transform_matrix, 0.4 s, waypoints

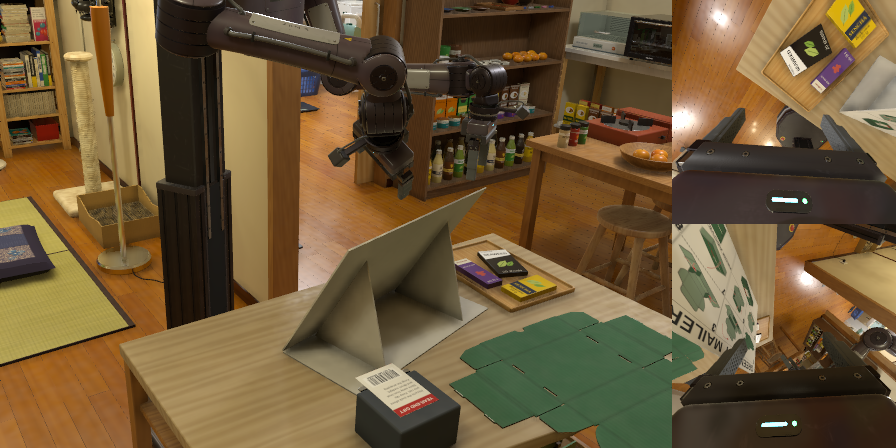R 441 -199 1090, -21 68 -70, -80 29 52, 110. L 532 227 982, 0 0 -100, 0 -100 0, 110. Base. Camera 825 -1327 1494, -35 85 -40, 92 40 3
right matrix: -0.556 -0.804 -0.210 0.441 -0.672 0.286 0.683 -0.199 -0.489 0.521 -0.699 1.090; gripper: 0.110
left matrix: 1.000 0.000 -0.002 0.532 0.000 -1.000 0.002 0.227 -0.002 -0.002 -1.000 0.982; gripper: 0.110
base: 0.000 0.000 0.000

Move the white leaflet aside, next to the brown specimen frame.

right matrix: -0.553 -0.807 -0.210 0.534 -0.671 0.282 0.686 -0.224 -0.494 0.520 -0.697 1.077; gripper: 0.070
left matrix: 1.000 0.000 -0.001 0.533 0.000 -1.000 0.000 0.228 -0.001 0.000 -1.000 0.981
